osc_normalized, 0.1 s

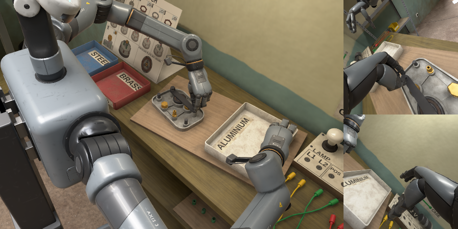R 540 -287 196, 49 19 -85, 73 45 52, 96, tips 17 -13 122, 29 106 123, 6 107 125, -18 107 121. L 523 59 72, 0 1 -100, 13 99 1, 3, tips 17 -33 124, 25 -60 126, 6 -45 121, -14 -43 56. Camera -61 -655 969, 39 58 -72, 84 -54 2

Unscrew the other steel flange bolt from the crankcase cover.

[0.000, 0.000, 0.000, 0.000, 0.000, 0.000, -1.00, 0.000, 0.000, 0.000, 0.000, 0.000, 0.000, 0.000, 0.000, 0.000, 0.000, 0.000, 0.000, -0.003, 0.005, -0.002, 0.000, -0.006, 0.283, 1.00, 0.000, 0.000, 0.000, 0.000, 0.000, 0.000, 0.000, 0.000, 0.000, 0.000, 0.000, 0.000]
